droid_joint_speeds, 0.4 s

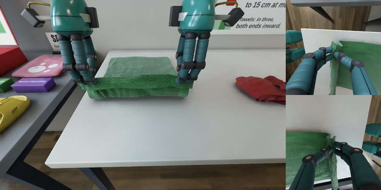R joints 82 44 -71 94 91 -91 -114, 433 -97 908, -15 0 -99, -99 -2 15, 0, tips 0 -9 146, 12 7 147, -12 9 147. L joints 84 49 -75 98 -85 87 66, 427 127 906, -15 0 -99, 99 1 -15, 0, tips 0 8 145, 12 -8 146, -12 -8 147. Torso joints 483. Base. Head 0 40. Camera 193 0 1049, 77 0 -64, 0 -100 0

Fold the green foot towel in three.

[0.11, -0.29, 0.02, -0.84, 0.19, -0.24, -0.51, 1.00, 0.000, 0.000, 0.000, 0.000, 0.000, 0.000, 0.000, -0.002, -0.002, 0.08, -0.29, 0.01, -0.81, 0.22, 0.25, -0.51, 1.00, 0.000, 0.000, 0.000, 0.000, 0.000, 0.000, 0.000, 0.000, 0.000, 0.000, 0.000, 0.000, 0.000, 0.00, 0.00]
